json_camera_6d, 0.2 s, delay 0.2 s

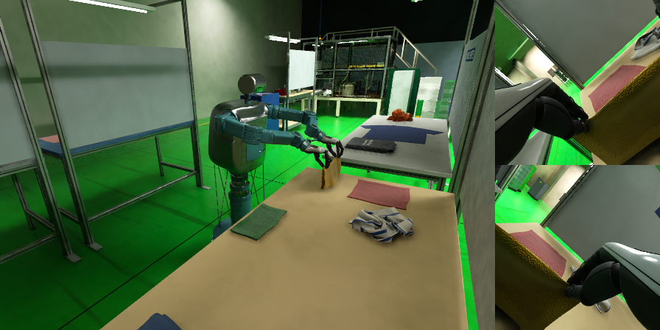R 415 6 1414, 38 92 7, 73 -25 -64, 0, tips 16 36 124, 21 51 126, 7 51 124. L 533 -54 1571, 38 92 7, -72 25 64, 0, tips 15 -37 125, 21 -52 126, 4 -52 125. Base. Camera 1435, -3 -94 -34
{"right": {"position": [0.415, 0.006, 1.414], "rotation": [0.573, -0.293, 0.765, 0.727, -0.250, -0.640], "gripper": 0.000, "thumb": [0.016, 0.036, 0.124], "index": [0.021, 0.051, 0.126], "middle": [0.007, 0.051, 0.124]}, "left": {"position": [0.533, -0.054, 1.571], "rotation": [-0.578, 0.290, -0.763, -0.724, 0.248, 0.643], "gripper": 0.000, "thumb": [0.015, -0.037, 0.125], "index": [0.021, -0.052, 0.126], "middle": [0.004, -0.052, 0.125]}, "base": [0.000, 0.000, 0.000]}

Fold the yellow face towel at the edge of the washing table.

{"right": {"position": [0.383, 0.032, 1.449], "rotation": [0.573, -0.293, 0.765, 0.701, -0.309, -0.643], "gripper": 0.000, "thumb": [0.021, 0.075, 0.104], "index": [0.018, 0.024, 0.111], "middle": [0.005, 0.040, 0.118]}, "left": {"position": [0.501, -0.027, 1.606], "rotation": [-0.578, 0.288, -0.764, -0.699, 0.307, 0.645], "gripper": 0.000, "thumb": [0.020, -0.078, 0.103], "index": [0.018, -0.024, 0.111], "middle": [0.005, -0.039, 0.118]}, "base": [0.000, 0.000, 0.000]}
